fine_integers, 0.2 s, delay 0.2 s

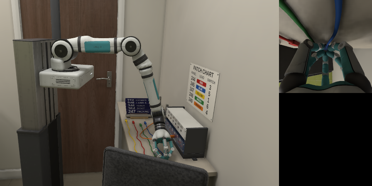R 622 -166 28, 15 -69 -71, 70 -43 57, 11, tips 0 -18 144, 18 1 143, 7 8 139, -7 9 139, -9 -4 139. Base. Camera 500 -1167 651, -2 96 -27, 100 4 5
62153,-16579,2797,21569,9718,-2033,1087,0,-1836,14375,1785,70,14260,657,835,13946,-669,914,13947,-913,-399,13944,0,0,0

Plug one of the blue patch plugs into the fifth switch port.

62155,-16476,3858,21544,9765,-2022,0,0,-1125,14068,683,-221,13863,460,573,13894,-531,686,13934,-620,-204,13910,4,2,0
